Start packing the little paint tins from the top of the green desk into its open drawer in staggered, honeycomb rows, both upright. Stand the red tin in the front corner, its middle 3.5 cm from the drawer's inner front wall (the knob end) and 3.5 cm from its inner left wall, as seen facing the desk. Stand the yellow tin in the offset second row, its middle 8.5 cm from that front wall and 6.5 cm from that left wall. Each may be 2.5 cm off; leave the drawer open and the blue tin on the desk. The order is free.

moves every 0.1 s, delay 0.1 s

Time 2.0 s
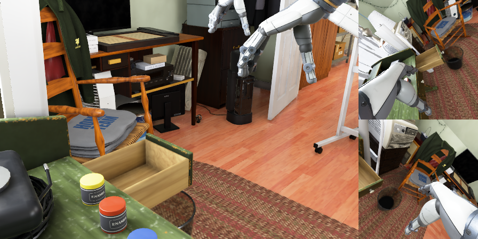C521 R537533528500600500413500549096t515488623i521606624m504606625r487607622l472604602e613514545 L544536410500600500588500452096t515512623i521394624m504394625r487393622l472396602e591545376

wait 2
Li501500500r500511501l500502501
Li502500500m501500500r500542494l502524507
Lm502500500r502564467l506554496
Li502500500r503553448l507562468
Lr502525453l504539454
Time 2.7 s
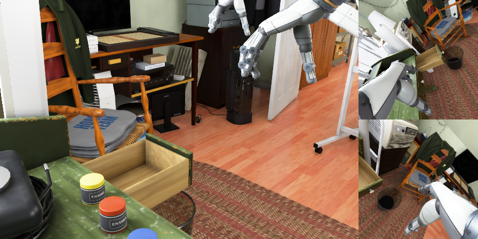C521 R537533528500600500413500549096t515488623i521606624m504606625r487607622l472604602e613514545 L544536410500600500588500452096t515512623i523395624m505394625r488435615l474421609e591545376

Ll502513464
Lr500500492
Lr500500497
Ll501500498
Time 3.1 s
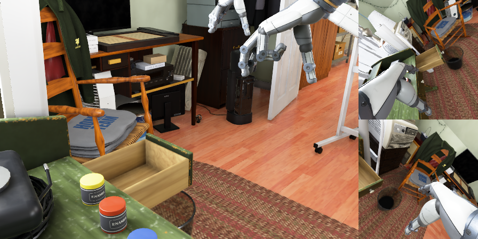C521 R537533528500600500413500549096t515488623i521606624m504606625r487607622l472604602e613514545 L544536410500600500588500452096t515512623i524395624m506394625r490460568l478461564e591545376

L499500499500499500500
L497501497501498500500l500500498
L495502495502496500500l500500498
L493502493503495500500
